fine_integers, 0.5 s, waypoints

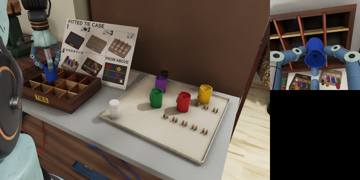R 430 413 128, 0 0 -100, 53 84 0, 43, tips 0 -29 146, 25 15 147, -26 15 146. Base. Camera -65 -249 488, 75 40 -53, 48 -88 1
42983,41309,12776,-8740,-30144,-43,4254,0,-2860,14624,2542,1464,14669,-2589,1490,14605,0,0,0

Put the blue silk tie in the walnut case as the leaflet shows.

43033,41245,8692,-8717,-30039,-315,4110,0,-2837,14583,2451,1428,14642,-2500,1444,14659,-6,-6,0
